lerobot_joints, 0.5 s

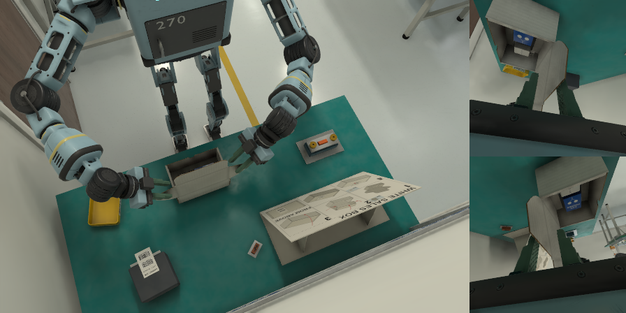R joints 78 49 -75 76 117 -62 -68, 548 -231 173, 10 70 -71, -99 15 0, 31. L joints 61 19 -50 80 75 -67 -39, 544 1 171, 14 -70 -70, 98 19 1, 31. Torso joints 506. Base. Camera 906 -181 1242, -34 16 -93, 36 93 3
{"right_j1.pos": 77.6, "right_j2.pos": 48.7, "right_j3.pos": -75.3, "right_j4.pos": 75.8, "right_j5.pos": 117.5, "right_j6.pos": -61.8, "right_j7.pos": -68.2, "right_grip.pos": 28, "left_j1.pos": 61.4, "left_j2.pos": 18.6, "left_j3.pos": -49.8, "left_j4.pos": 80.5, "left_j5.pos": 74.9, "left_j6.pos": -67.2, "left_j7.pos": -38.6, "left_grip.pos": 28, "t1.pos": 506.2, "forward.pos": 0.0, "left.pos": 0.0, "turn_left.pos": 0.0}

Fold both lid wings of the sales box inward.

{"right_j1.pos": 78.7, "right_j2.pos": 56.6, "right_j3.pos": -81.9, "right_j4.pos": 93.3, "right_j5.pos": 103.4, "right_j6.pos": -41.8, "right_j7.pos": -37.3, "right_grip.pos": 20, "left_j1.pos": 56.4, "left_j2.pos": 20.3, "left_j3.pos": -51.1, "left_j4.pos": 94.2, "left_j5.pos": 53.2, "left_j6.pos": -63.2, "left_j7.pos": -7.2, "left_grip.pos": 20, "t1.pos": 506.4, "forward.pos": 0.1, "left.pos": 0.0, "turn_left.pos": 0.0}
